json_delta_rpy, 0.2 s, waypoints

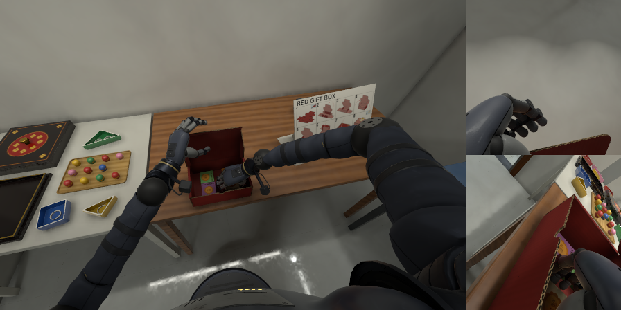R 496 -63 797, 19 3 -98, -6 100 2, 76, tips 14 1 124, 20 91 125, 4 92 125, -13 93 122, -28 94 107. L 533 17 1075, 59 -68 -44, -62 -3 -79, 68, tips 15 -5 124, 21 -88 125, 4 -88 125, -13 -89 122, -27 -88 109. Base. Head -9 52. Camera 121 -12 1488, 62 -9 -78, -15 -99 0

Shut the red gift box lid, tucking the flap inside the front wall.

{"right": {"position": {"x": -0.9, "y": -2.6, "z": -12.8}, "rotation": {"roll": -1.1, "pitch": 0.3, "yaw": 0.0}, "grip": 0.78, "thumb": {"thumb_x": 1.0, "thumb_y": 1.5, "thumb_z": 0.6}, "index": {"index_x": 1.0, "index_y": -0.3, "index_z": -0.1}, "middle": {"middle_x": 0.0, "middle_y": 0.2, "middle_z": 0.0}, "ring": {"ring_x": 0.0, "ring_y": -0.2, "ring_z": 0.0}, "little": {"little_x": 0.0, "little_y": 0.0, "little_z": 0.1}}, "left": {"position": {"x": 3.8, "y": 1.8, "z": 11.6}, "rotation": {"roll": -1.0, "pitch": 3.0, "yaw": 4.3}, "thumb": {"thumb_x": 0.1, "thumb_y": 0.3, "thumb_z": 0.0}, "index": {"index_x": 0.0, "index_y": -0.1, "index_z": 0.0}, "middle": {"middle_x": 0.0, "middle_y": -0.2, "middle_z": 0.0}, "ring": {"ring_x": 0.0, "ring_y": 0.4, "ring_z": 0.0}, "little": {"little_x": -0.6, "little_y": -1.7, "little_z": -0.1}}, "head": {"pan": 0.2, "tilt": 0.0}}
